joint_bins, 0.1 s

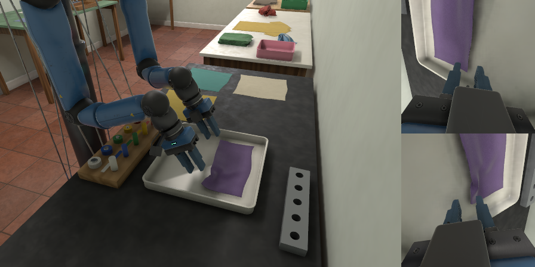R joints 8 -2 117 4 -85 -97, 515 -257 58, 50 1 -87, 87 0 50, 30. L joints -42 14 97 -20 -88 -51, 514 -76 58, 51 0 -86, -86 -1 -51, 29. Torso joints 651. Base. Camera 709 -812 594, -25 78 -58, 95 31 0

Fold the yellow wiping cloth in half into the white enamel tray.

128 128 127 128 129 128 82 128 128 127 128 129 129 78 134 128 128 128
